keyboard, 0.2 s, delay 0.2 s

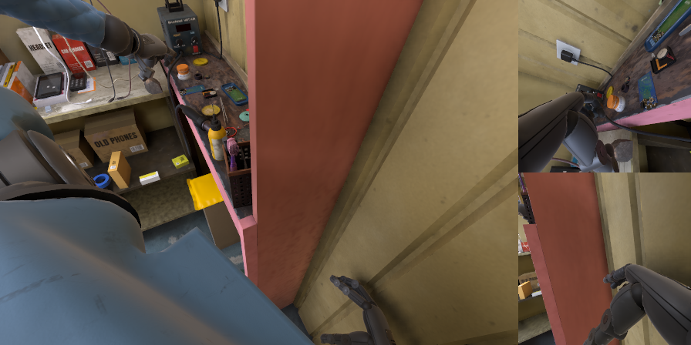R 161 595 119, -67 60 45, 33 -31 89, 96, tips 17 -13 122, 29 106 123, 6 107 125, -18 107 121. L -306 343 702, -33 86 40, -51 19 -84, 30, tips 17 -15 108, 27 -78 109, 6 -44 75, -13 -40 66. Camera 1386, 0 76 65, 100 0 0

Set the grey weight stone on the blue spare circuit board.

L> a11 f3 w11 i1 e4 j4
